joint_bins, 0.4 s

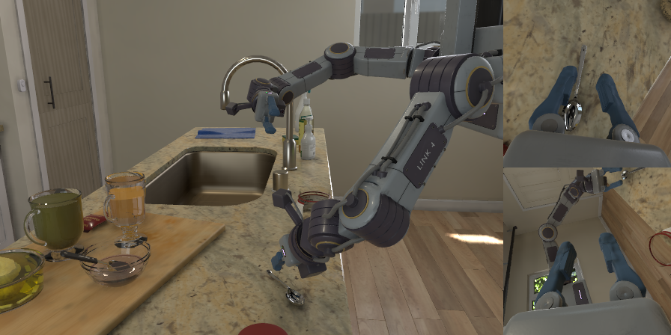R joints 98 30 53 64 -31 -61 4, 490 -60 258, -12 95 -28, 18 -25 -95, 28. L joints 94 27 -7 59 -62 -24 116, 481 247 60, 26 -71 -65, -94 -35 0, 24. Torso joints 610. Base. Camera 552 923 409, -1 -97 -26, -100 2 -1

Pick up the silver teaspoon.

113 120 144 115 131 124 139 101 116 128 137 115 131 126 129 84 128 128 128 128
